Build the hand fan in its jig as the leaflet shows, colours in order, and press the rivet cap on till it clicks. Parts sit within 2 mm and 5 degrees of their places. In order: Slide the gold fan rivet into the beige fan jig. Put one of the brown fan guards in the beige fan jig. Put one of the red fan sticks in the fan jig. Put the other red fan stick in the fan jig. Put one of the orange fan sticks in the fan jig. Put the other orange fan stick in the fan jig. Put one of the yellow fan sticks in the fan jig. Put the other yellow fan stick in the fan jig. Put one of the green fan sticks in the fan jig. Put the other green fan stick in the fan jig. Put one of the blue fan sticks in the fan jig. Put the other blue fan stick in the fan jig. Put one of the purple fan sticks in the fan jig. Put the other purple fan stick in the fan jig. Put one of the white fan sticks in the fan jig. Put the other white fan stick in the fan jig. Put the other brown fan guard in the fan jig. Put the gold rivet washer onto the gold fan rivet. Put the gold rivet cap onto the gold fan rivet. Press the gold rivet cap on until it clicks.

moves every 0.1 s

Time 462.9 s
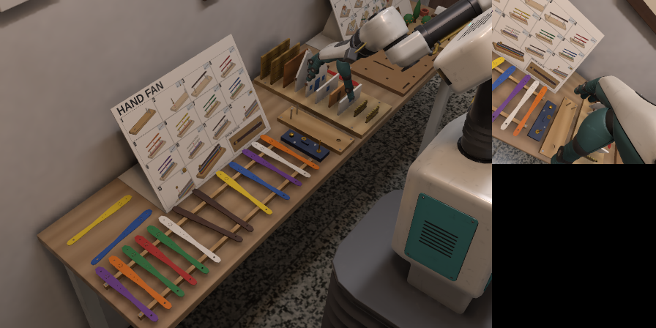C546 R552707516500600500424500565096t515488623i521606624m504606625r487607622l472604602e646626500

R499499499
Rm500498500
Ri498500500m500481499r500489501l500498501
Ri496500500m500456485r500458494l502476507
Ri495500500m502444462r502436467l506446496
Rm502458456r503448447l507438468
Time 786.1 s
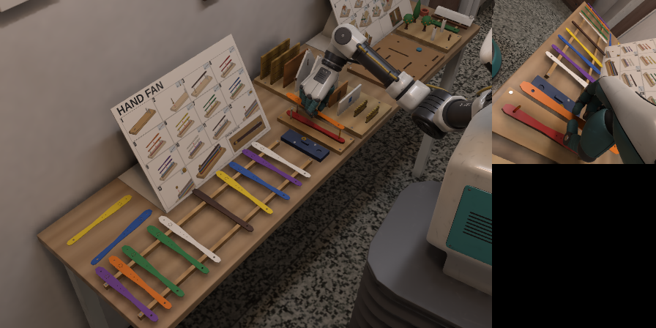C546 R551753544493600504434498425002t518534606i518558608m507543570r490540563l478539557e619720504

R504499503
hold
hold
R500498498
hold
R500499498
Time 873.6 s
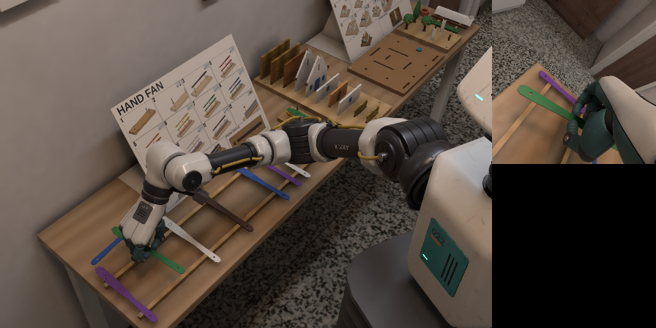C546 R448749425499600502445501417002t518533606i519557608m507543570r490540563l479540557e534711474

R500463500500493501500
R500476500500494501500
R501488499500497500500
hold
hold
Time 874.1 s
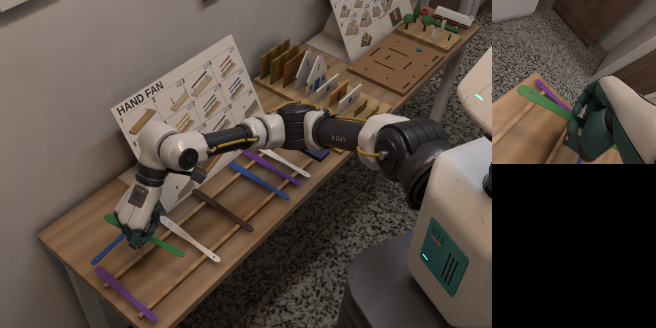C546 R448739425498600502451501413002t518533606i519557608m507543570r490540563l479540557e531705476

hold
B499499498
B498498490
R501498500t500501500i501497498r500501499l500500499 B496496479
B494494467
B492492457
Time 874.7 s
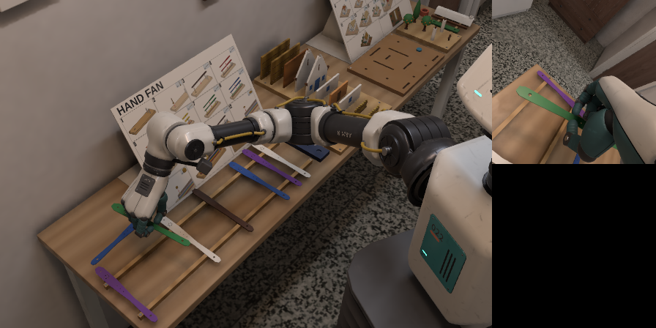C546 R451739435498600502446501416002t518533607i519556608m507543570r490541562l478540556e537705482

B490490447
B488488439
B487487433
B486486426
B485486423
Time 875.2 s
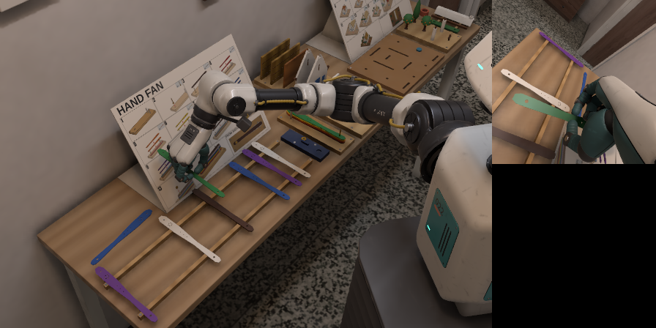C546 R472739475499600502428501430002t518533607i519556607m507543570r490541562l478540556e567704500

B484485420
B484485419
B485485421
B485486422
Ri499499500 B486486426
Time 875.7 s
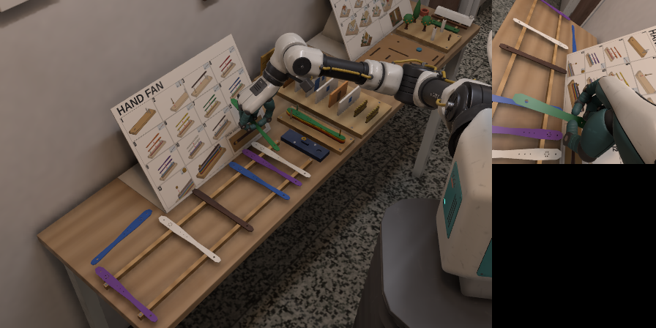C546 R511739516499600503411500454002t518533607i519556607m507543570r490541562l478540556e609705513

B487487432
B489489441
B490490448
B492492458
B494494468
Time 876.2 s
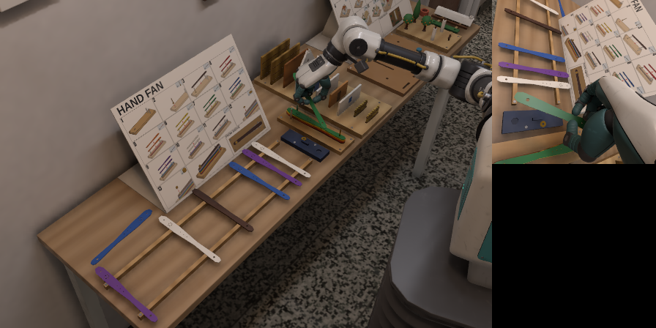C546 R547738538500600503403500474002t518533607i519556608m507543570r490541562l478540556e641705515

B496496479
B498498490
hold
hold
R499506501501489500500 B500500500
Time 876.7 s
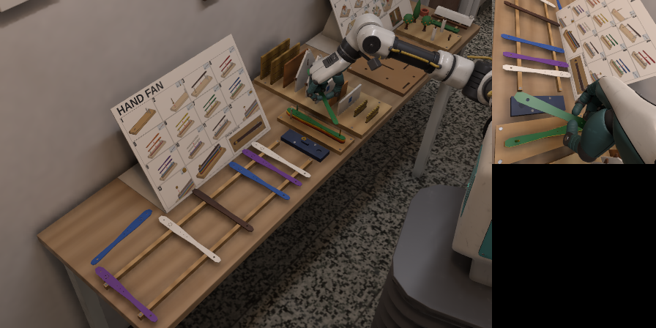C546 R553739541500600503403501478002t518533607i519556608m507543570r490541562l478540556e647705514

R499514503502477501500
R497524506503472502500
R496529507503471503500
R497526505502471503500
R498517502502472503500t500502498
